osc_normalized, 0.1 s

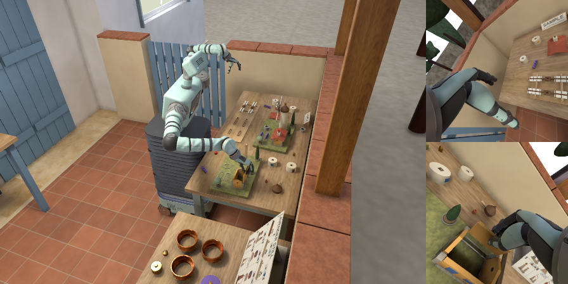R 567 -421 109, 4 -2 -100, 100 -7 4, 2, tips 12 32 105, 19 46 106, 5 47 105. L 290 432 302, 0 0 -100, -71 -71 0, 81, tips 13 10 103, 18 -89 104, 3 -90 105. Base. Camera 797 -1606 1231, -26 75 -60, 95 30 -4

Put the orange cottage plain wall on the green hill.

[0.000, -0.005, -0.008, 0.018, -0.004, 0.000, 1.00, 0.000, 0.000, 0.000, 0.000, 0.000, 0.000, 0.000, 0.000, 0.000, 0.000, 0.000, 0.000, 0.000, 0.000, 0.000, -1.00, 0.000, 0.000, 0.000, 0.000, 0.000, 0.000, 0.000, 0.000, 0.000, 0.000, 0.000, 0.000]
